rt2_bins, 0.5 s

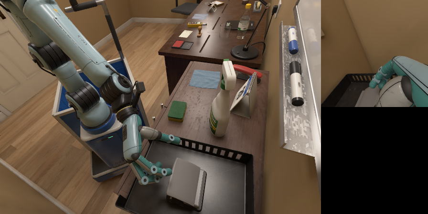R 770 275 923, 51 60 -61, 78 -63 4, 78, tips 24 -13 147, 25 79 149, 5 86 137, -14 62 132, -32 67 133. Camera 943 253 1336, -66 13 -74, 33 94 -13

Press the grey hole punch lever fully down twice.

0 132 132 86 128 128 130 104 128 128 128 128 128 128 129 113 118 130 115 116 128 128 128
